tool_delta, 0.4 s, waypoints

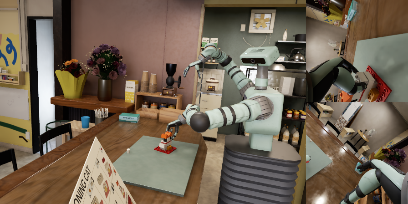R 265 105 1495, 0 100 0, -95 0 30, 81, tips 13 -10 103, 18 89 104, 3 90 105. L 125 450 1265, -26 88 -39, 83 0 -55, 15, tips 14 -20 104, 13 -58 105, 5 -38 53. Base. Camera 526, 1 19 98, 100 -6 0

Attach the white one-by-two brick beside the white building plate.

R500500500 L504500507500500500485t503467486i505532485m500500500 B500500500
